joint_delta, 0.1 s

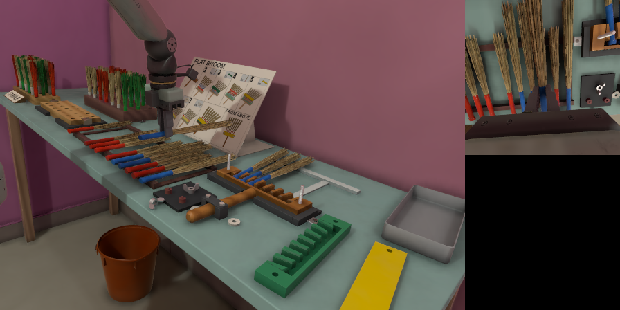R joints -30 34 16 99 -13 44 14, 452 367 107, 7 5 -100, 61 -79 0, 12. Torso joints 534. Camera 513 -521 373, 13 93 -34, 99 -11 8

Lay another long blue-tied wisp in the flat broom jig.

R545528498451502519445488
